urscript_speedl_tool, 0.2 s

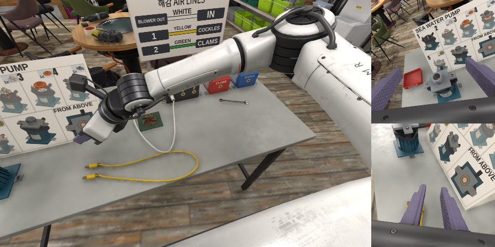R -294 364 261, -76 64 8, 15 5 99, 30. L -534 155 67, -35 51 79, 93 27 24, 128. Base. Head -17 50. Camera 521, 0 77 64, 100 0 0

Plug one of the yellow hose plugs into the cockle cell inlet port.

speedl(in_tool([-0.157, -0.058, 0.152, 0.52, -0.04, -0.61]), a=5) # right
rq_move(196) # right
speedl(in_tool([0.000, 0.000, 0.000, 0.00, 0.00, 0.00]), a=5) # left
rq_move(0) # left
set_base([0.000, 0.000, 0.00])
set_head([0.00, 0.00])
